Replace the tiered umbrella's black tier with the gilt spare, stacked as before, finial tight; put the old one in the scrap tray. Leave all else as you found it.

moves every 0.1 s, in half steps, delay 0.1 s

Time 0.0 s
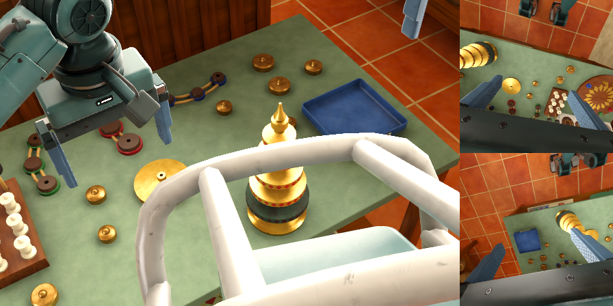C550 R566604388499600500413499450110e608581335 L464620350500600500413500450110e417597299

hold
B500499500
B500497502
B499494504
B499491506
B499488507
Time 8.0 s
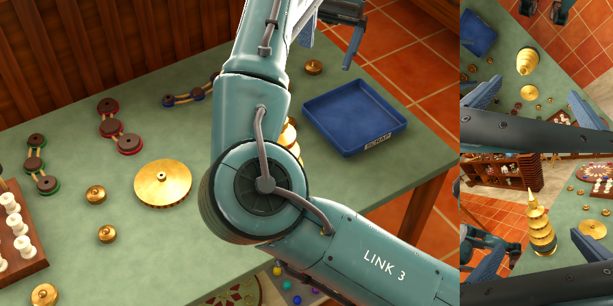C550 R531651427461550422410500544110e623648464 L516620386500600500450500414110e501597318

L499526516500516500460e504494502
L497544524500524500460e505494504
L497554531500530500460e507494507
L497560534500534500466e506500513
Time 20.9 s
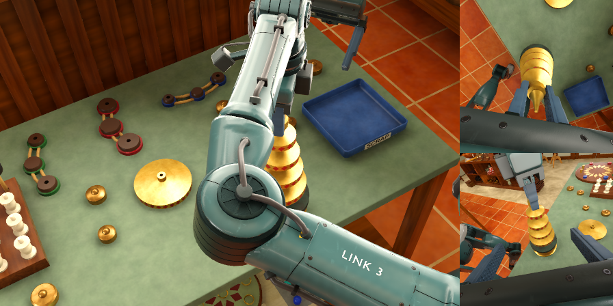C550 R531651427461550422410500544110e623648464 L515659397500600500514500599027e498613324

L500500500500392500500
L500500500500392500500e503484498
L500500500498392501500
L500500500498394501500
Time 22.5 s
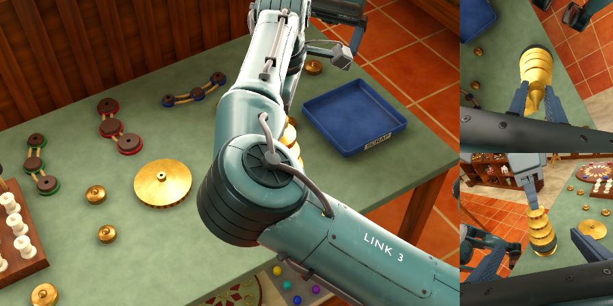C550 R531651427461550422410500544110e623649464 L515659397500600500471500404027e501600322

L498498501498394501500e513476501
L497498499498392501500
L497498499498392501500
L497498499498392501500e517474503
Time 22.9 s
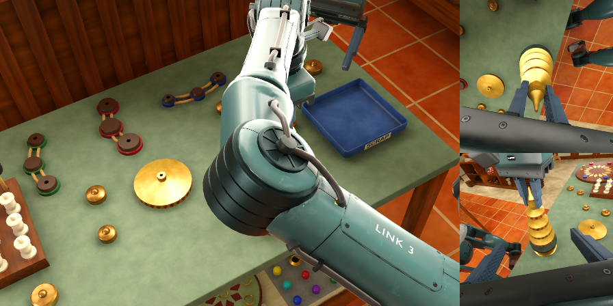C550 R531651427461550422410500544110e623649464 L515659397500600500554500416027e504596322

L497498499498416501500
L497498499498456501500
hold
hold
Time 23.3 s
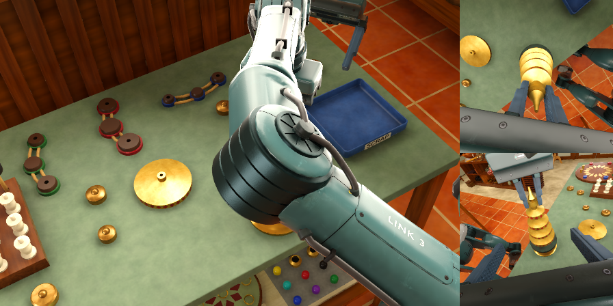C550 R531651427461550422410500544110e623649464 L515659397500600500591500459027e506592323

hold
L499498498500502500515
L499498498500502500508
L500500500
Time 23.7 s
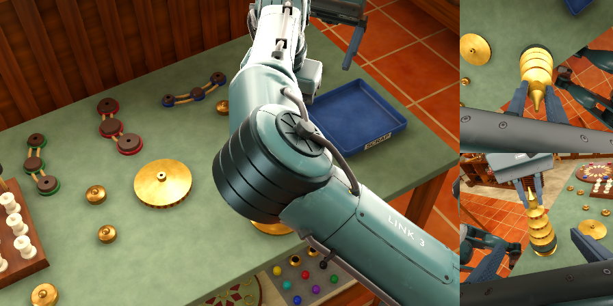C550 R531651427461550422410500544110e623649464 L515659397500600500592500460033e506592322

hold
hold
hold
L500500500500524500500
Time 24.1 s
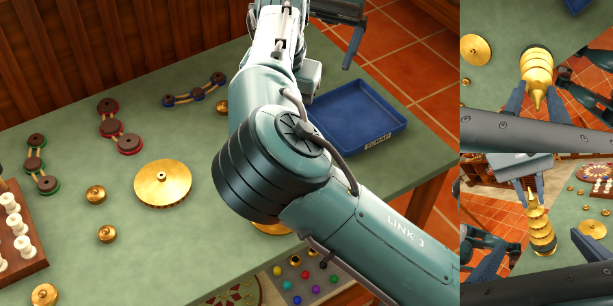C550 R531651427461550422410500544110e623649464 L515659397500600500591500459035e506592323

L500500500500568500500
L500500500500602500500e487520499
L500500500500614500500
L501500502500616500500
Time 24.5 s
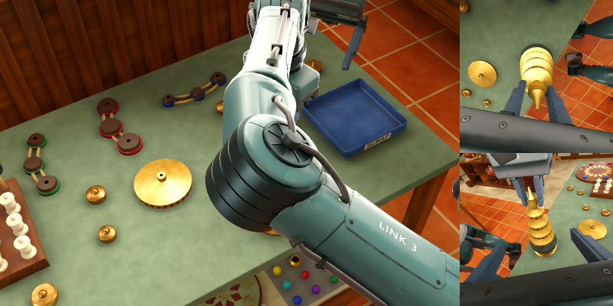C550 R531651427461550422410500544110e623649464 L515659397500600500559500419035e504595322

L500500500500616500500e490520500
L500500500500616500500
L502500499500616500500
L500502500499616498500e491522501
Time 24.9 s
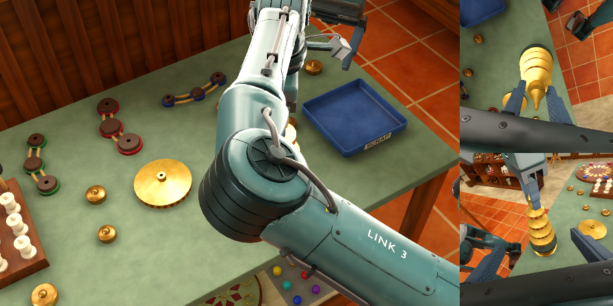C550 R531651427461550422410500544110e623649464 L515658397500600500480500402035e502599322

L500500500500614500500
L501500502500614500500
L500500500500616500500e494518502
L498500501500616500500
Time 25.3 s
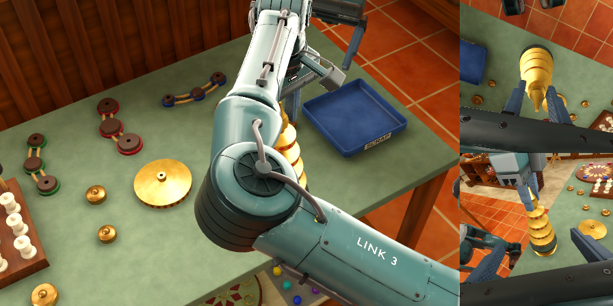C550 R531651427461550422410500544110e623648464 L515659397500600500414500449035e500604323

L500500500500616500500
L500500500500616500500e496516501
L500500500500616500500
L500500500500614500500e498508501
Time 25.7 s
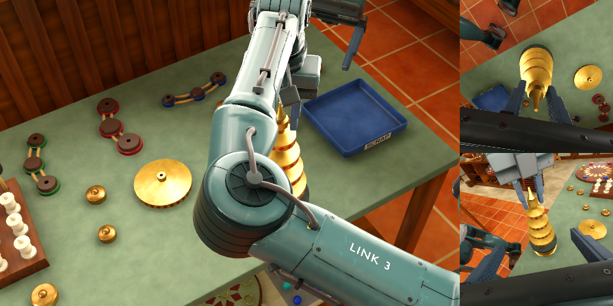C550 R531652427461550422410500544110e623649464 L515659397500600500404500529035e499608323

L500502500500614500500
L500500500500616500500
L500500500500616500500
L500500500500616500500e498510501
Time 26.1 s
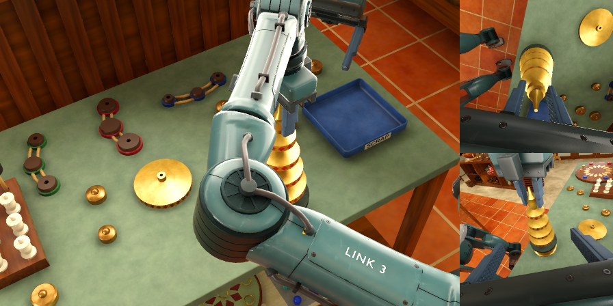C550 R531651427461550422410500544110e623649464 L515659397500600500457500590035e498611323

L500500500500614500500
L500500500500616500500
L500500500500616500500e498510501
L500500500500590500500
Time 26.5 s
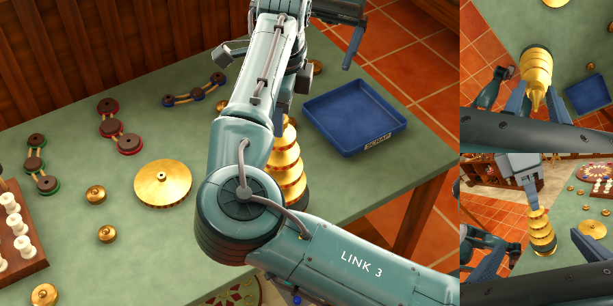C550 R531651427461550422410500544110e623649464 L515659397500600500538500593035e498614324

L500500500500546500500
hold
hold
hold
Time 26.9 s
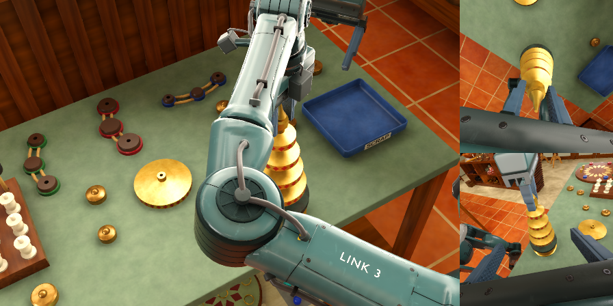C550 R531651427461550422410500544110e623649464 L515659397500600500564500577035e498614324

L501500502500500500497
L500502500500500500465
L500502500
hold
hold
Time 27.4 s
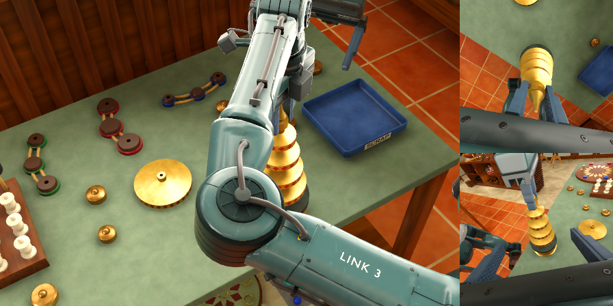C550 R531651427461550422410500544110e623649464 L515659397500600500564500577027e498614324

L500502500500492500500
L500502500500454500500
L500502500500412500500e501490497
L500502500500390500500
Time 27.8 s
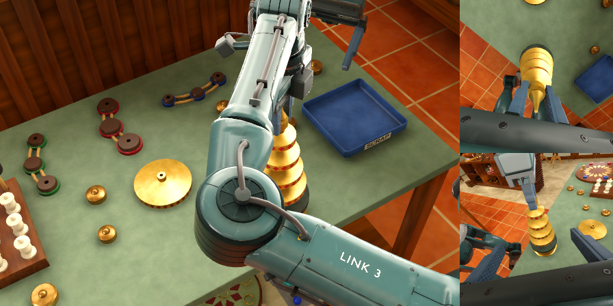C550 R531651427461550422410500544110e623649464 L515659397500600500546500589027e498614324

L501502502500386500500
L501502502500386500500e503484498
L501502502500386500500
L501502502500386500500
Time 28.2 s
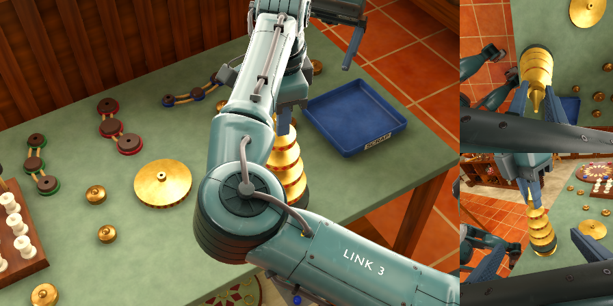C550 R531652427461550422410500544110e623649464 L515659397500600500467500594027e498612323

L501502502500386500500
L501502502498386501500e504484499
L501502502498386501500
L501502502500386500500
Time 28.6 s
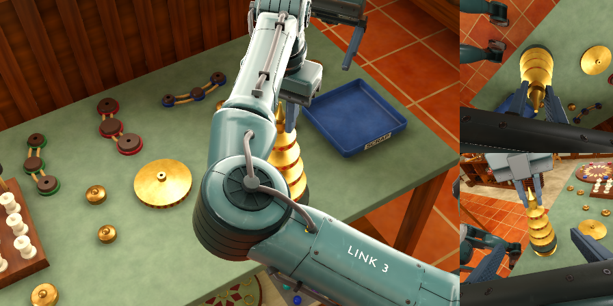C550 R531651427461550422410500544110e623649464 L515659396500600500408500540027e499609323

L499502503500388500500e506484501
L499502503500388500500
L498502501500386500500
L498502501500386500500e506480498
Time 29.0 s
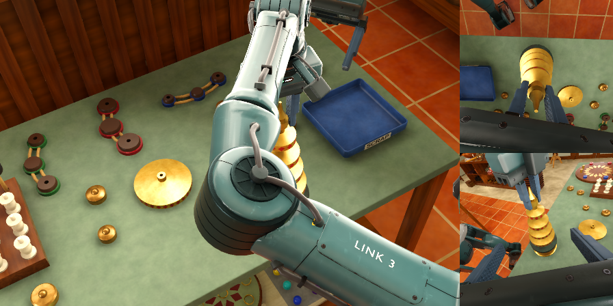C550 R531651427461550422410500544110e623649464 L515659397500600500408500461027e499606323

L498502501498386501500
L498502501498386501500
L498502501498386501500e510478500
L498502501498384501500
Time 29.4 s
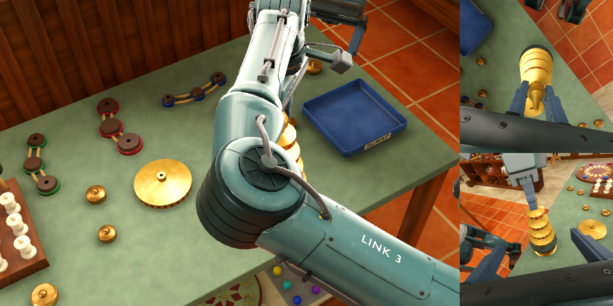C550 R531651427461550422410500544110e623649464 L515659397501600500465500406027e501602323

L498502501498386501500
L497502499498386501500e511478502
L497502499498386501500
L497502499498386501500
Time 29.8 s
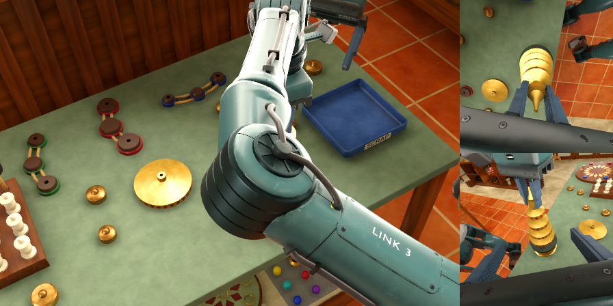C550 R531651427461550422410500544110e623649464 L516659397500600501545500411027e503597322

L497502499498394501500e515476504
L497502499498430501500
hold
hold
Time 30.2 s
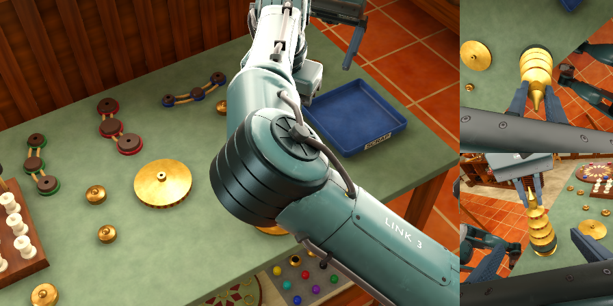C550 R531651427461550422410500544110e623649464 L515659397500600501588500453027e505593323

hold
L499502498500500500515
L499502498500500500508
hold
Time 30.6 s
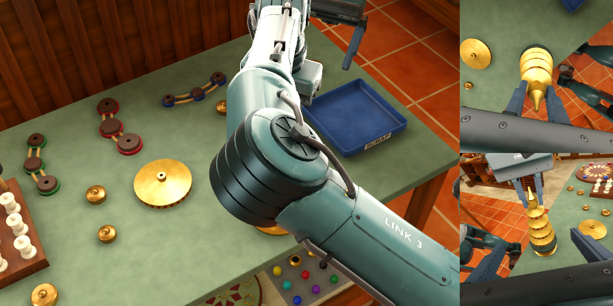C550 R531651427461550422410500544110e623649464 L515659397500600501589500454036e505593322

hold
hold
hold
L500500500500526500500
L500500500500570500500
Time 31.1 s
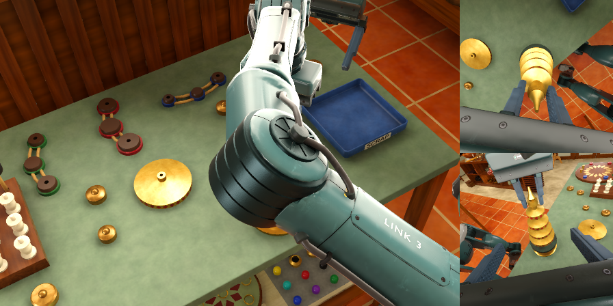C550 R531651427461550422410500544110e623649464 L515659397500600501589500454035e505593322

L498500501500602500500e488520501
L498500501500614500500
L500500500500616500500
L502500499500616500500e491522501
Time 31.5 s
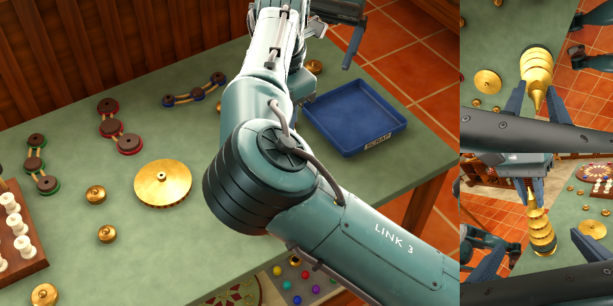C550 R531651427461550422410500544110e623648464 L515659397500600500544500410035e503597322

L500500500500616500500
L501500502500616500500
L500500500500614500500e492518503
L500500500500614500500
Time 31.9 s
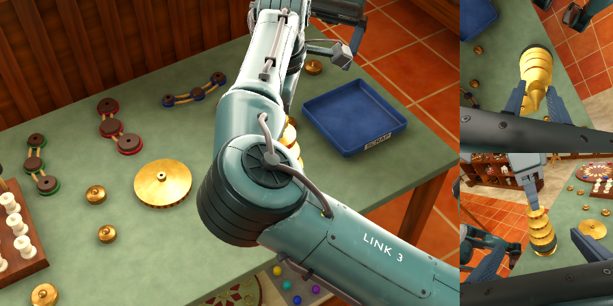C550 R531652427461550422410500544110e623649464 L515659397500600500473500404035e501602323

L500500500500616500500
L500502500500616500500e494518499
L500500500500614500500
L500500500500616500500
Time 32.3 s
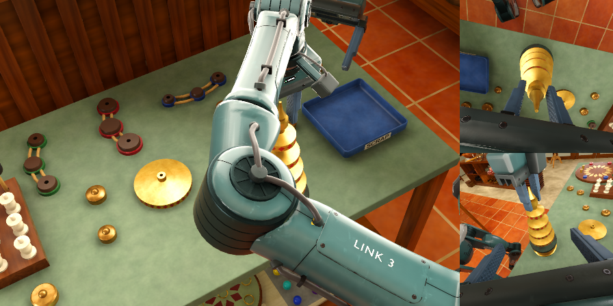C550 R531651427461550422410500544110e623649464 L515659397500600500411500455035e499606323

L500500500500616500500e497514502
L500500500500616500500
L500500500500616500500
L500502500500616500500e497512502
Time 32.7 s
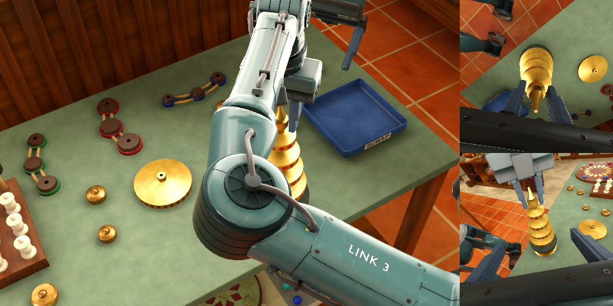C550 R531652427461550422410500544110e623649464 L515659397500600500411500545035e499609323

L500500500500614500500
L500500500500614500500
L500500500500616500500e498510501
L500500500500616500500
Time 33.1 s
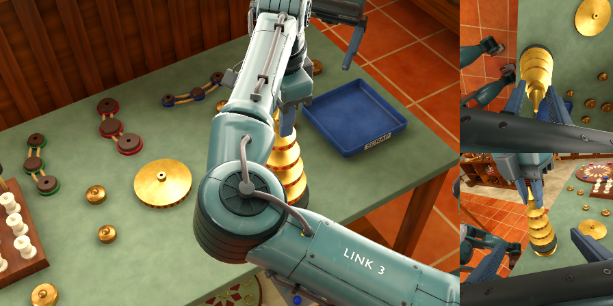C550 R531651427461550422410500544110e623648464 L515659397500600500473500596035e498612324

L501498502500616500500
L501500502500616500500e499510503
L500502500500590500500
L500500500500546500500
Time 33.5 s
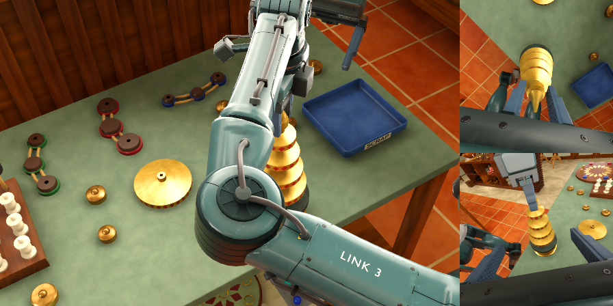C550 R531651427461550422410500544110e623649464 L515659397500600500544500590035e498614324

hold
L500500500
hold
L500500500500500500465
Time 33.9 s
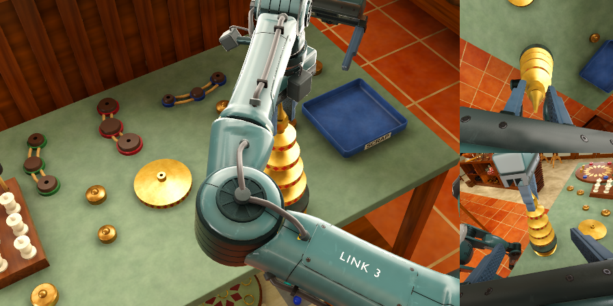C550 R531651427461550422410500544110e623649464 L515659397500600500569500572035e498615324

L500500500
hold
hold
L500500500502476499500
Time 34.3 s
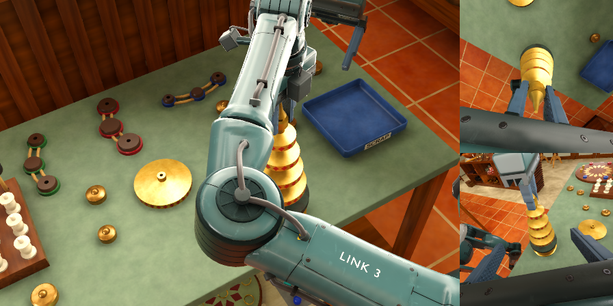C550 R531651427461550422410500544110e623649464 L515659397500600500569500572027e498615324

L500500500500436500500
L500500500500406500500e502488499
L500500500500394500500
L500500500500392500500
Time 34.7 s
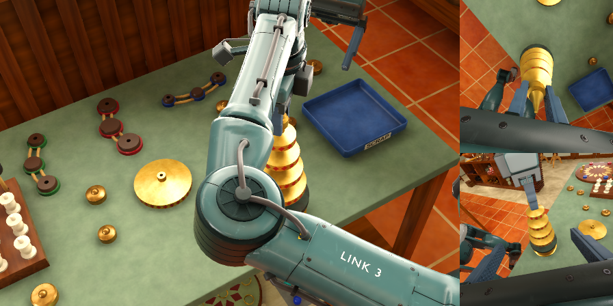C550 R531651427461550422410500544110e623649464 L515659397500600500528500596027e498614324

L501500502500392500500e503488501
L501500502500394500500
L501500502500394500500
L501500502498392501500e504486499
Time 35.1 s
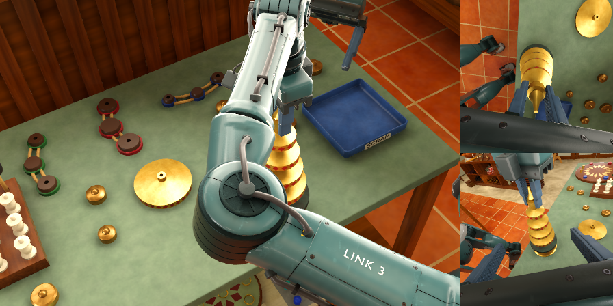C550 R531651427461550422410500544110e623649464 L515659397500600500461500592027e498611323

L501500502498392501500
L501500502498392501500
L501500502500392500500e504484499
L501500502500392500500
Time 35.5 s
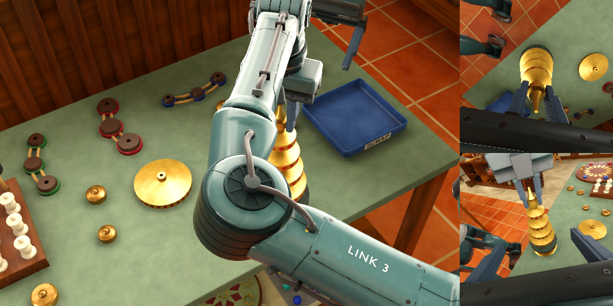C550 R531651427461550422410500544110e623649464 L515659396500600500404500530027e499609323

L499500503500394500500
L498500501500394500500e504482499
L498500501500392500500
L498500501500392500500
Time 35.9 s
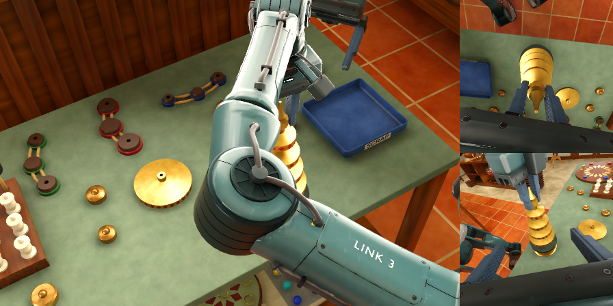C550 R531651427461550422410500544110e623649464 L515659397500600500407500464027e499606323

L498500501500392500500e507482500
L498500501498392501500
L498500501498392501500
L498500501498392501500e510478500
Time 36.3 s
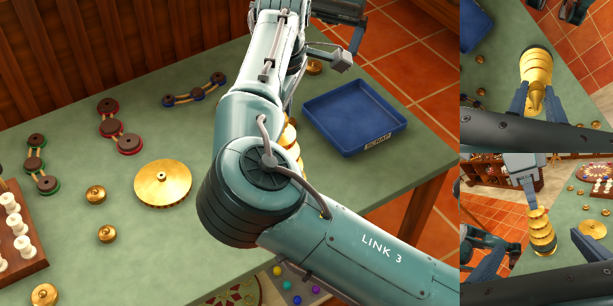C550 R531651427461550422410500544110e623649464 L515659397500600500468500405027e501602322

L498500501498394501500
L497500499498392501500
L497500499498392501500e513476501
L497500499498392501500
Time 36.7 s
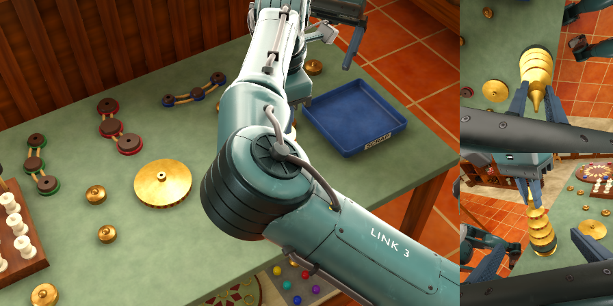C550 R531651427461550422410500544110e623649464 L515659397500600501534500406027e502598322

L497500499498394501500
L497498499498416501500
L499500498498456501500
hold
